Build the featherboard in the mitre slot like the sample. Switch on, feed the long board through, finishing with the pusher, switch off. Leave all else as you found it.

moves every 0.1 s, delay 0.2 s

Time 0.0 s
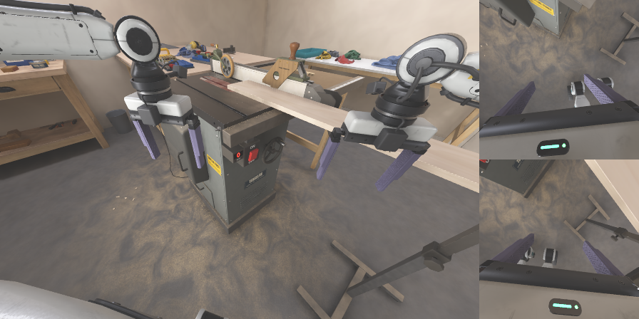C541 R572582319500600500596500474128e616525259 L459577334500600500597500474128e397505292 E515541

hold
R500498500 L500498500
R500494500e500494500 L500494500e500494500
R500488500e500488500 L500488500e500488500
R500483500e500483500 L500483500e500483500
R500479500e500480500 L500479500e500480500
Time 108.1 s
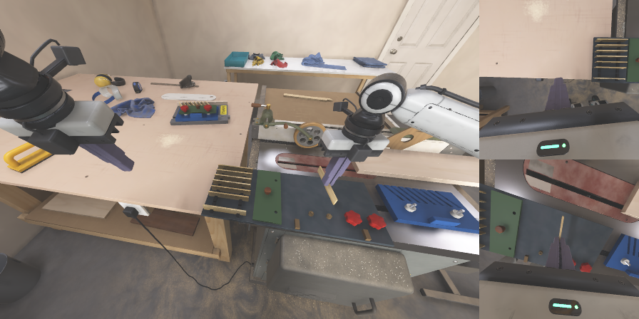C544 R572601327499600500600501502003e622546275 L438572315500595531600499500000e374534262 E500544

R563500510500487499500
R564500510500487499500
R563500509501488499500
R559500508501488499500
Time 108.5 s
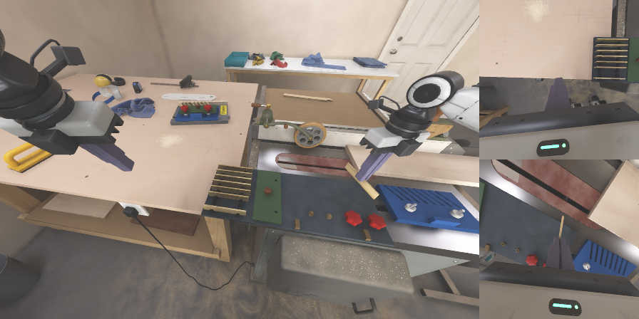C544 R597601330500600500598501519003e630544264 L438572315500595531600499500000e374534262 E500544

R546504506500491499500
R525511504500495499500
R509512503
R502507501
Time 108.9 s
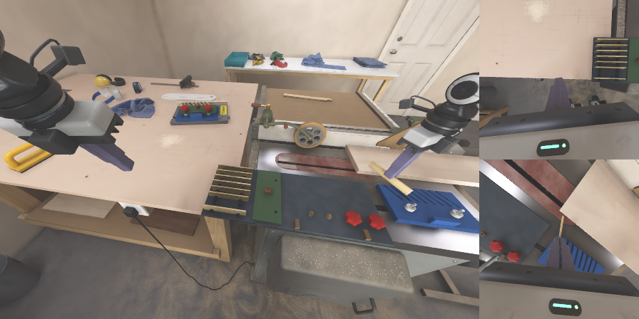C544 R623602334499600500594501535003e632544260 L438572315500595531600499500000e374534262 E500544

hold
hold
hold
hold
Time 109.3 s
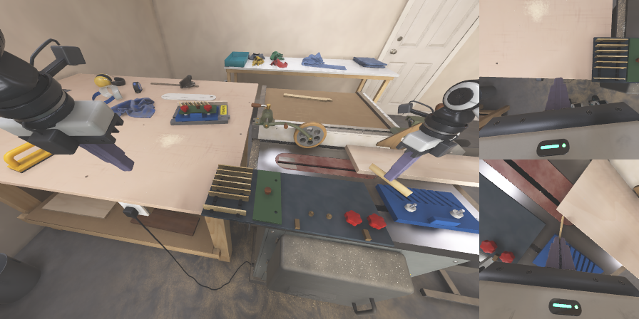C544 R624605334500600500593500536003e632545260 L438572315500595531600499500000e374534262 E500544

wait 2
R500502500502500501500
R500504500504500502500
R501505500505500502500
R500505500505499502500
R500506500
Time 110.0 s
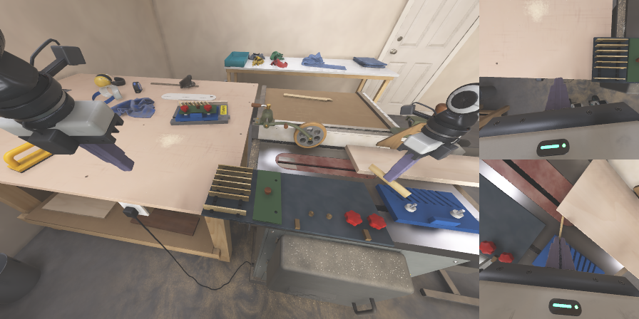C544 R624606334499600504593500536003e633545258 L438572315500595531600499500000e374534262 E500544

R500506500501500501500
R500505500
R501504499
R501502498
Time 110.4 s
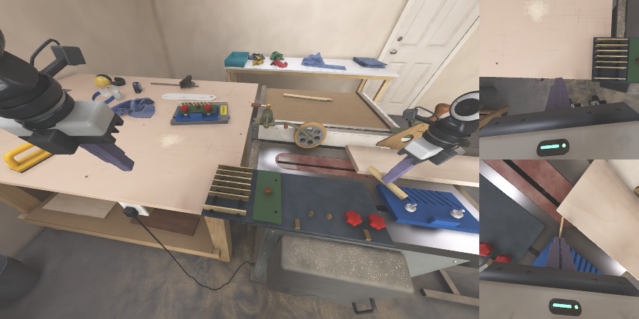C544 R624608334497600507593500536003e635546255 L438572315500595531600499500000e374534262 E500544

R501501498
R500501498
R500501499498500499500
R500504500496500499500
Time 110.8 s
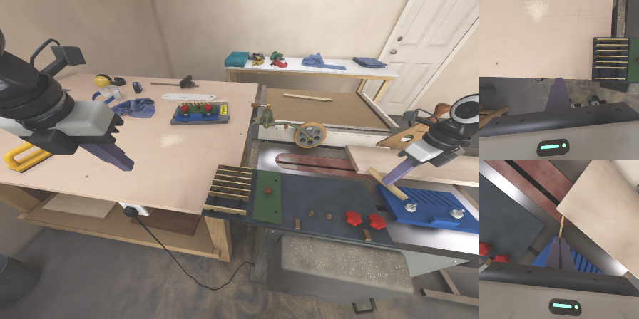C544 R624609334497600508593500536003e635546254 L438572315500595531600499500000e374534262 E500544

R500506501496500498500
R500506501497500498500
R500506500497500498500
R500505500
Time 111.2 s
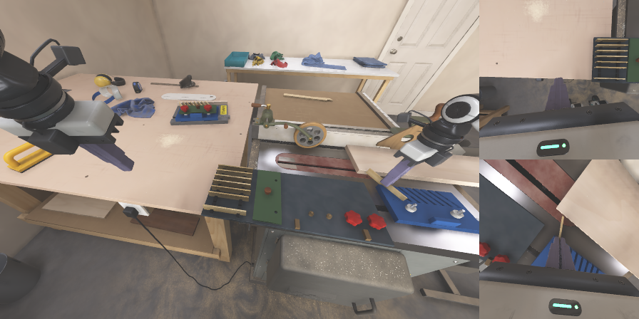C544 R624611334499600503593500536003e634547257 L438572315500595531600499500000e374534262 E500544

R500503501499500500500
hold
hold
hold
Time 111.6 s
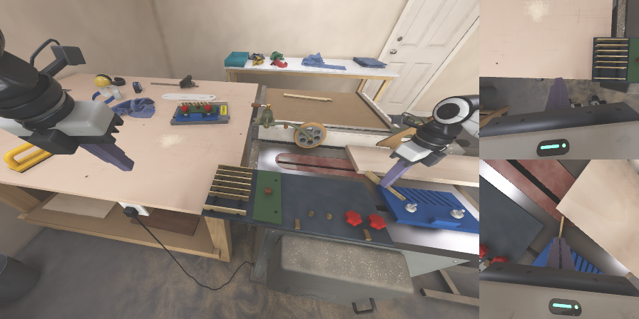C544 R624613334500600500593500536003e633547259 L438572315500595531600499500000e375534262 E500544

R500500500500500500510
R500500500500500500507
hold
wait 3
R500493500
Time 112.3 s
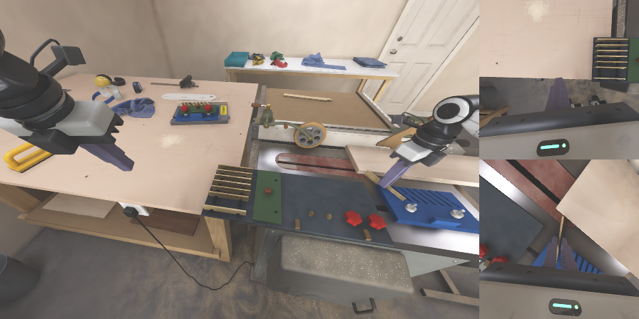C544 R624613334500600500593500536009e632547259 L438572315500595531600499500000e374534262 E500544

R500480500
R500478500e501490499
R500489500e500493501
R500497500
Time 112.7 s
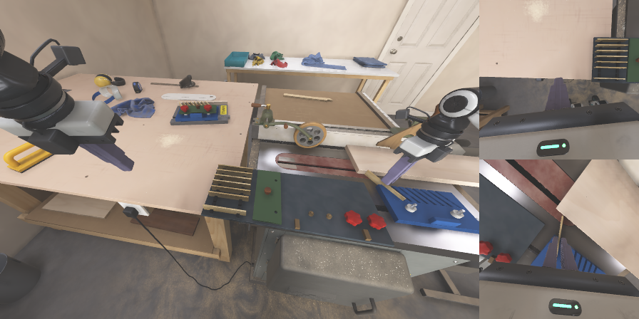C544 R624607334500600500593500536009e632546259 L438572315500595531600499500000e374534262 E500544

hold
hold
R495487499500499500506
R487476497500498500500
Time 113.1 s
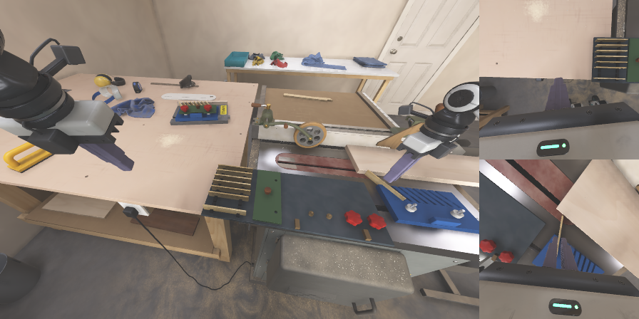C544 R624606334500600500593500536009e633544259 L438572315500595531600499500000e374534262 E500544

R470480495500494500500
R454490492500489500500
R444497490500487500500
R441500489500486500500
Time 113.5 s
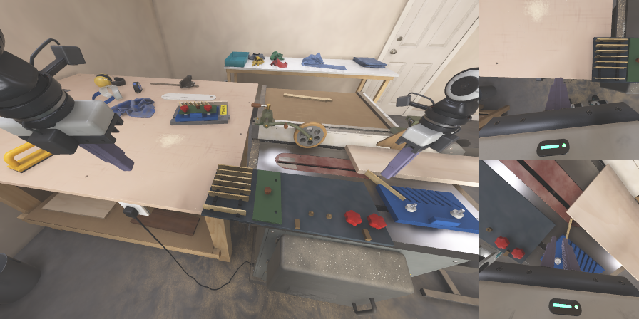C544 R615598332500600500590500543015e632543260 L438572315500595531600499500000e374534262 E500544

R440500489499486500500
R439500489499486501500e489500519
R439500489500486501500e486499522
R440500489500486501500e483499525
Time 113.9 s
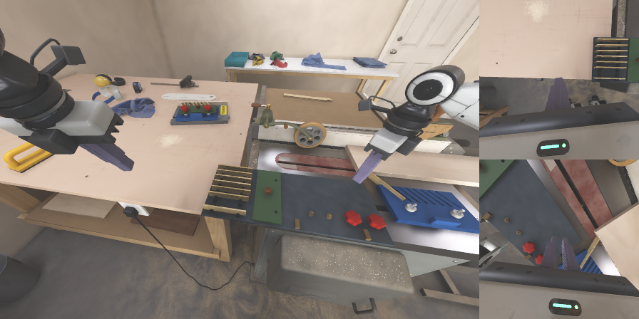C544 R589598327501600500580499561015e630544264 L438572315500595531600499500000e374534262 E500544

R440500489499487501500e477501529
R440500489499487501500e473502531
R439500489500486501500
R440501488500486500500
